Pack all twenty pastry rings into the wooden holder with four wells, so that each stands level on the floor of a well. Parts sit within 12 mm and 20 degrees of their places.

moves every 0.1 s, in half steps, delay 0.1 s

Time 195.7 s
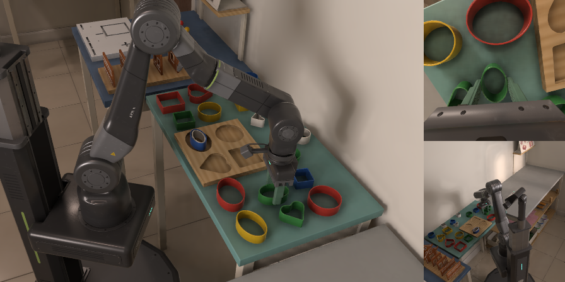C539 R545712460500600500481500598053e470601474

R494468504500504500500
R478452521500516500500
R460446541500530500500
R444454558500540500500
R435468568500546500500
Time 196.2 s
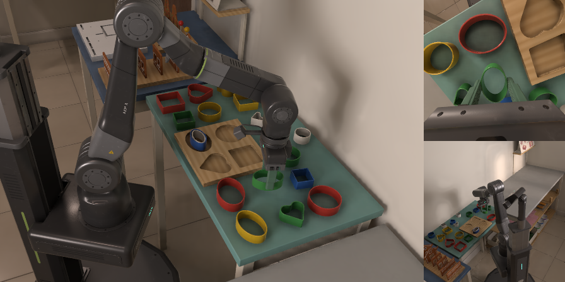C539 R539702466500600500497500600053e461597475

R432480570502550501500
R432486570502552501500
R431490572502552501500
R431494572502552501500
R431496572502552501500
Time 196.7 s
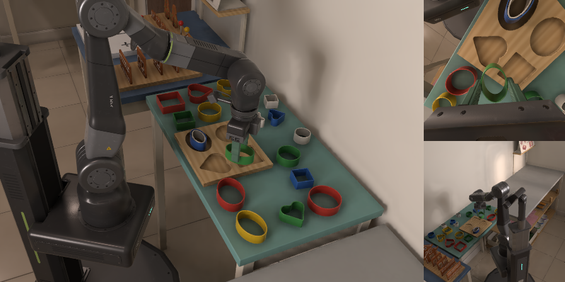C539 R520697485500600500544500590053e442593476

R431500572502552501500
R431504572502552501500
R431508572502552501500
R435512568502548501500
R443514560502544501500
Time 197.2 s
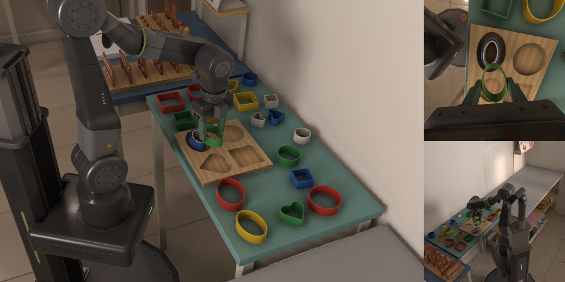C539 R501698505501600500581500559053e429593473

R459514543502532501500
R475512526502520501500
R490506513
hold
hold
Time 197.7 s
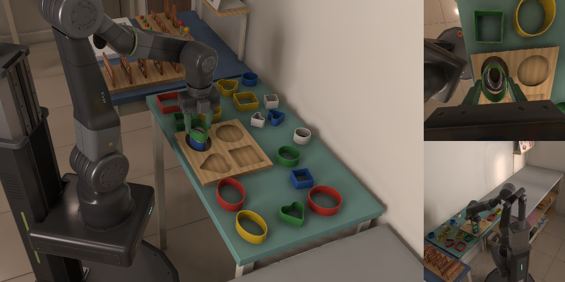C539 R493701513500600500591500541053e428593471

hold
hold
hold
R501500498
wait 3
R502508501500502500500
R501516503
R501524503500502500500
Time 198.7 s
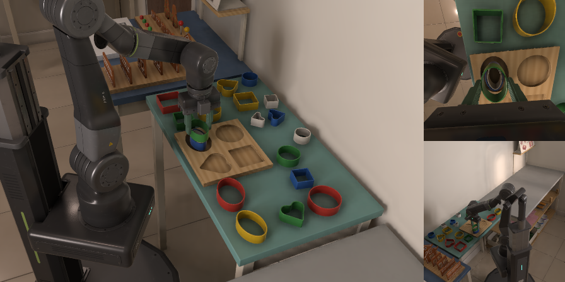C539 R494702513500600500592500540053e428593472

R500530500
R501530498
R499526497
R498518499
R500510500500500500510
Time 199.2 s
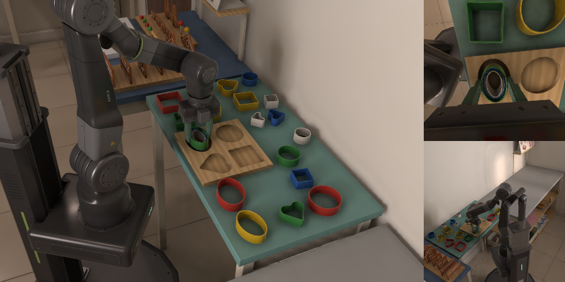C539 R494710513500600500592500539053e432593476

R500504500500500500507
hold
hold
R501500498
hold
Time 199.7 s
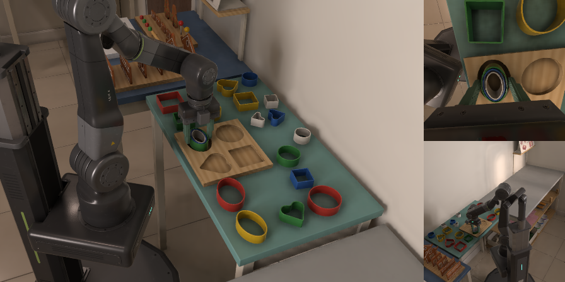C539 R494711513500600500592500539060e433593476

hold
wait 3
R498484499
R500466496
R509454474500498500500
R521450448500496500512
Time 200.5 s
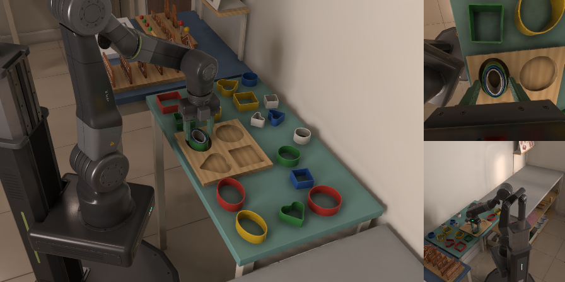C539 R494706512500600500592500540060e431593474

R531462424500494500500
R538478410500492500500
R540490404498492499500
R541494402498492499500
R540496400497492501500
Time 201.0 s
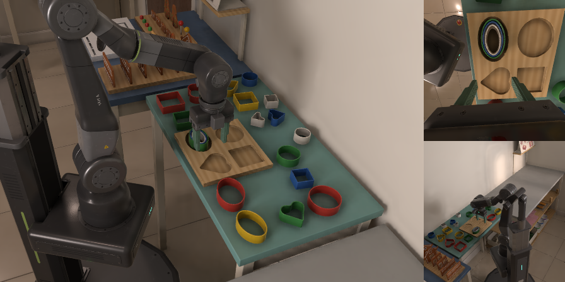C539 R503699491500600501589499545072e426593471

R540498400497492501500
R541502402498492499500
R541504402498492499500
R540506400498492499500
R540508400498492499500
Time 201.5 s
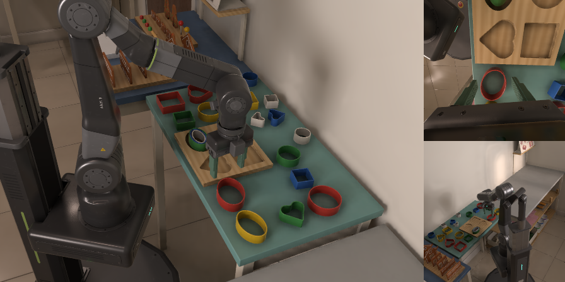C539 R515699464500600501586500552072e435593473

R541510402498492499500
R540512404498492499500
R536516409498492499500
R532518418498492499500
R524516441
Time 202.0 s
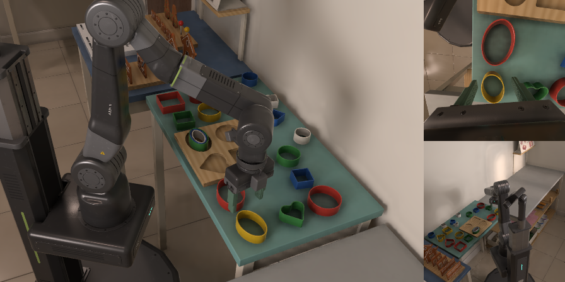C539 R525702439500600501582499558072e450595469

R514514463497498501500
R507508484
R502502496
hold
hold
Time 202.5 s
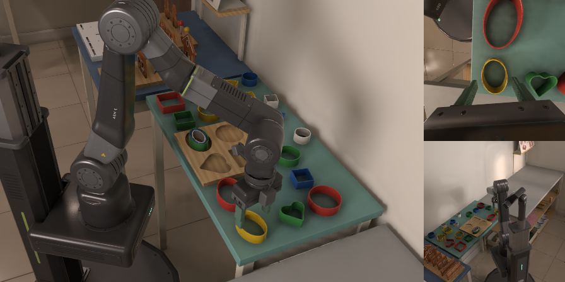C539 R528704432499600500581500559072e458597466

hold
hold
R497498501
hold
hold
R497500501
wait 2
R499512502
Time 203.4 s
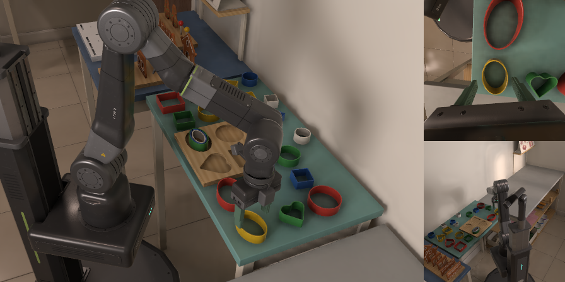C539 R528704432499600500581500559072e457596466

R499526502
R499534502500502500500
R500532500
R500522500
R500512500
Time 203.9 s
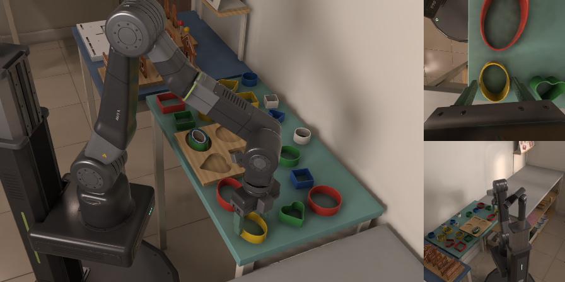C539 R528711432499600500581500559072e461598465

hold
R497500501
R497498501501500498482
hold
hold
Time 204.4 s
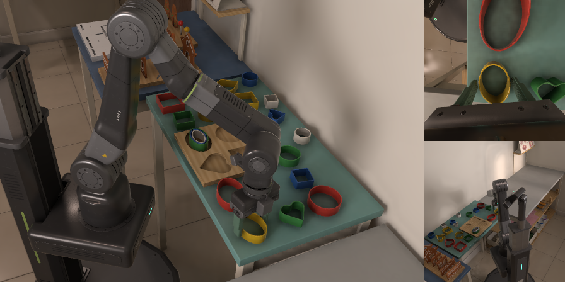C539 R528712432500600500581500559072e462598465

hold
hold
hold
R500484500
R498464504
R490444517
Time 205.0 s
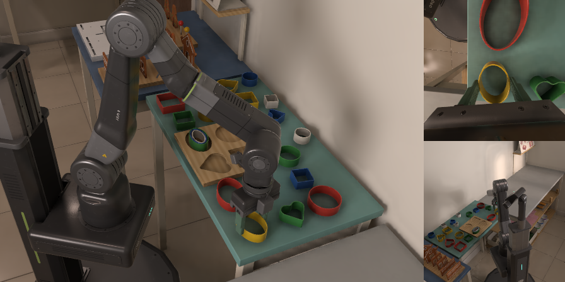C539 R528710432500600500581500559062e461598465

R483436538500502500500
R471448566500506500500
R463470589499506502500
R459484598500506500500
R458490600502508501500
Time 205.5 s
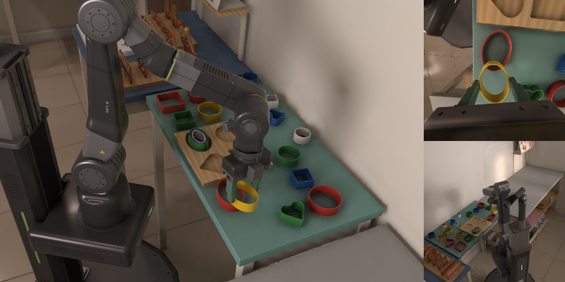C539 R522698448500600499583500556062e446594471

R456494599502508501500
R458496600502506501500
R458498600502506501500
R458502600502508501500
R458504600502508501500
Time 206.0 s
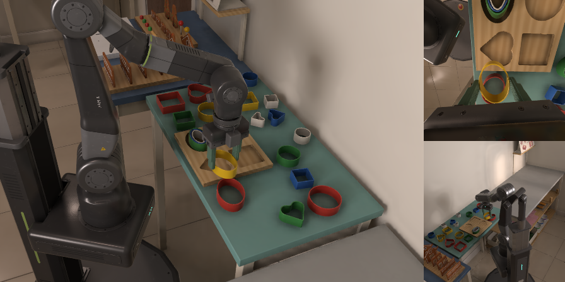C539 R510697475500600499587500550062e431593473

R460504600503508499500
R461506599502508501500
R459508598502506501500
R462514592502506501500
R466516583502506501500
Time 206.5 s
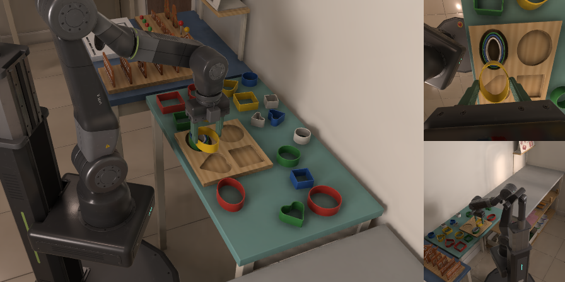C539 R499698501500600499590500544062e426593470

R475514561502506501500
R486510537
R495506517
hold
R500500500
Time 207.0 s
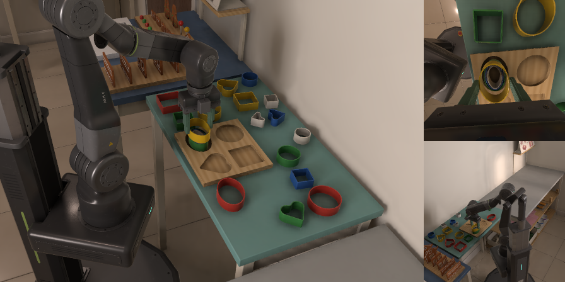C539 R494701513500600500591500541062e428593471

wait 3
R501500498
hold
R501500498
hold
hold
R500504500
R499512502
R500520500
R500528500
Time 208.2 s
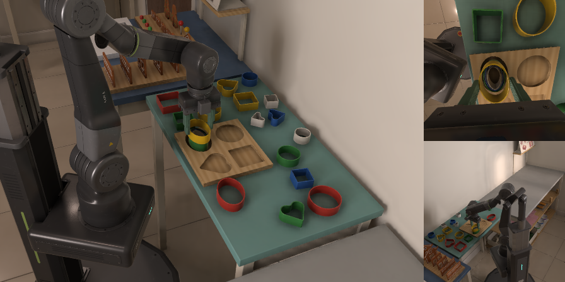C539 R494702513500600500591500541062e429593472

R500530500
R500526500
R499518497
R499512497500500500510
R500504500500500500507
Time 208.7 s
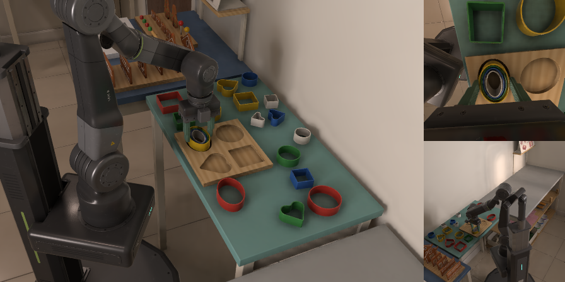C539 R494709513500600500591500541062e433593476

R500500500
hold
hold
hold
hold
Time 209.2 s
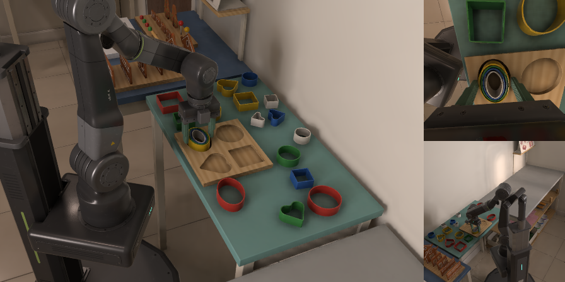C539 R494710513500600500591500541069e433593476

hold
R501482498
R502464495
R512452468500504500500
R523452438500506500512
R533464414500508500500
